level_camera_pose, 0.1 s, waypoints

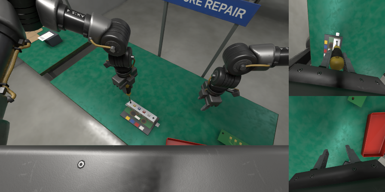R 298 565 283, 0 100 0, 0 0 -100, 55. L -85 517 343, 0 100 0, 65 0 76, 33. Base. Head 0 60. Camera 1527, 0 87 50, 100 0 0
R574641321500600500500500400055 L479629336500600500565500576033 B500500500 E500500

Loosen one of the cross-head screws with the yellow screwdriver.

R574641321499600500500500400055 L479630336501600500521500598000 E503499
